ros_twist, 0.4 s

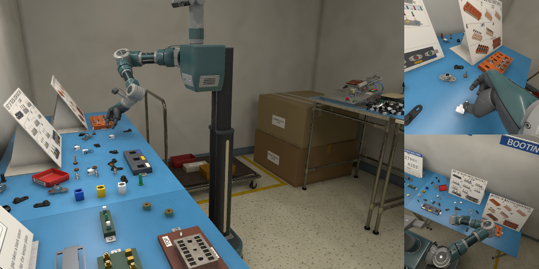R 475 -130 961, 37 16 -91, 40 -92 1, 20, tips 15 23 124, 16 71 126, 7 44 74, -10 40 66, -21 39 59. Base. Camera 652 1424 1389, -39 -87 -30, -91 40 1

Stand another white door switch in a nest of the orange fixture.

twist: {linear: {x: 0.001, y: 0.056, z: -0.038}, angular: {x: 0.04, y: -0.07, z: 0.09}}
gripper: {position: 0.020}
thumb: {thumb_x: 0.000, thumb_y: 0.000, thumb_z: 0.000}
index: {index_x: 0.000, index_y: 0.000, index_z: 0.000}
middle: {middle_x: 0.000, middle_y: 0.000, middle_z: 0.000}
ring: {ring_x: 0.000, ring_y: 0.000, ring_z: 0.000}
little: {little_x: 0.000, little_y: 0.000, little_z: 0.000}
cmd_vel: {linear: {x: 0.000, y: 0.000}, angular: {z: 0.000}}
